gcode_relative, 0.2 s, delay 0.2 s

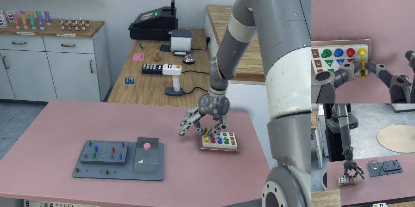R 628 -138 62, 3 6 -100, 39 92 7, 10, tips 0 -18 175, 30 96 175, 0 15 178, -30 95 176. Base. Camera -74 253 697, 81 -21 -55, -24 -97 1

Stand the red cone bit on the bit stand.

G91 G1 X-0.5 Y1.2 Z13.5 A0.0 B0.0 C0.0 S12.5
M100 (index) 0.0 6.7 -5.6
M100 (ring) 0.0 9.6 -7.9
